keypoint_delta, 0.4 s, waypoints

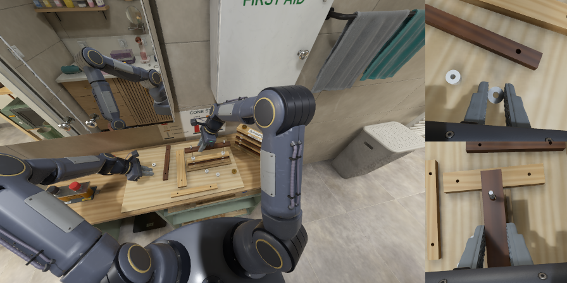R -62 569 446, -41 91 -9, -20 0 98, 25. L -335 691 371, 51 82 26, 46 0 -89, 19. Base. Camera 743, 0 76 65, 100 0 0

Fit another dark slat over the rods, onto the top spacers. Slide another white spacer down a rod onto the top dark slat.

R500561500499500508502500492 L559432514497501507505501492 B500500500
